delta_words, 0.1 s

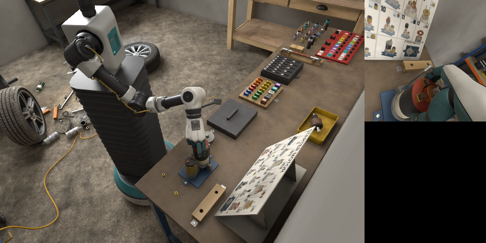R -2 824 609, 0 100 -5, 6 -5 -100, 65, tips 16 5 124, 24 85 125, 6 85 126, -10 43 56, -22 41 51. Base. Camera 970, -7 73 68, 100 10 0

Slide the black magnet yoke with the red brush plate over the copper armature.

R down 1 away 1 tipaway 0 open 23t500485499i500516500m500516500r500498504l500500503 B500500500
